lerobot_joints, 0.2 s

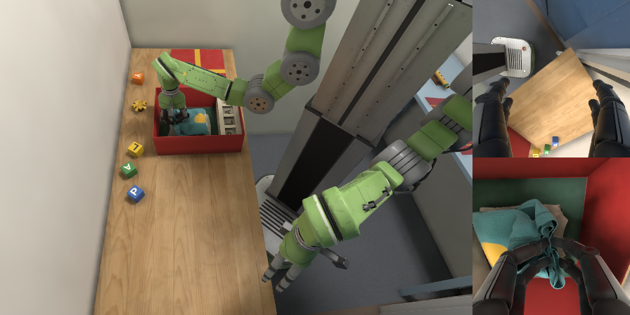R joints 66 -11 27 83 137 124 116, 227 -525 69, 0 0 -100, 71 -71 0, 0, tips 17 -8 144, 18 6 143, -18 9 144, -18 -8 144. L joints -17 -23 80 60 109 160 -49, 447 82 261, 0 0 -100, 100 8 0, 126, tips 18 74 147, 18 -74 147, -18 -74 146, -18 74 147. Torso joints 835. Base. Camera 673 25 894, -47 -26 -84, -61 79 10
{"right_j1.pos": 65.8, "right_j2.pos": -10.7, "right_j3.pos": 27.1, "right_j4.pos": 83.3, "right_j5.pos": 136.7, "right_j6.pos": 123.7, "right_j7.pos": 116.2, "right_grip.pos": 0, "right_thumb_x.pos": 17.3, "right_thumb_y.pos": -8.4, "right_thumb_z.pos": 144.3, "right_index_x.pos": 18.4, "right_index_y.pos": 5.6, "right_index_z.pos": 143.3, "right_middle_x.pos": -18.4, "right_middle_y.pos": 9.0, "right_middle_z.pos": 144.1, "right_ring_x.pos": -18.4, "right_ring_y.pos": -7.7, "right_ring_z.pos": 144.0, "left_j1.pos": -17.3, "left_j2.pos": -22.9, "left_j3.pos": 80.0, "left_j4.pos": 60.0, "left_j5.pos": 109.2, "left_j6.pos": 160.4, "left_j7.pos": -48.9, "left_grip.pos": 100, "left_thumb_x.pos": 18.4, "left_thumb_y.pos": 74.4, "left_thumb_z.pos": 146.8, "left_index_x.pos": 18.4, "left_index_y.pos": -74.4, "left_index_z.pos": 146.6, "left_middle_x.pos": -18.4, "left_middle_y.pos": -74.3, "left_middle_z.pos": 146.4, "left_ring_x.pos": -18.4, "left_ring_y.pos": 74.2, "left_ring_z.pos": 146.5, "t1.pos": 835.1, "forward.pos": 0.0, "left.pos": 0.0, "turn_left.pos": 0.0}

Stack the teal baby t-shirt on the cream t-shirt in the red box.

{"right_j1.pos": 65.6, "right_j2.pos": -9.1, "right_j3.pos": 25.1, "right_j4.pos": 81.8, "right_j5.pos": 138.6, "right_j6.pos": 120.7, "right_j7.pos": 118.8, "right_grip.pos": 0, "right_thumb_x.pos": 18.3, "right_thumb_y.pos": 19.4, "right_thumb_z.pos": 126.3, "right_index_x.pos": 18.4, "right_index_y.pos": -31.3, "right_index_z.pos": 114.8, "right_middle_x.pos": -18.4, "right_middle_y.pos": -31.1, "right_middle_z.pos": 114.5, "right_ring_x.pos": -18.4, "right_ring_y.pos": 32.2, "right_ring_z.pos": 114.0, "left_j1.pos": -17.3, "left_j2.pos": -22.8, "left_j3.pos": 80.0, "left_j4.pos": 59.9, "left_j5.pos": 109.2, "left_j6.pos": 160.4, "left_j7.pos": -48.9, "left_grip.pos": 100, "left_thumb_x.pos": 18.4, "left_thumb_y.pos": 74.3, "left_thumb_z.pos": 146.9, "left_index_x.pos": 18.4, "left_index_y.pos": -74.5, "left_index_z.pos": 146.7, "left_middle_x.pos": -18.4, "left_middle_y.pos": -74.3, "left_middle_z.pos": 146.4, "left_ring_x.pos": -18.4, "left_ring_y.pos": 74.2, "left_ring_z.pos": 146.6, "t1.pos": 835.1, "forward.pos": -0.3, "left.pos": 0.0, "turn_left.pos": 0.0}
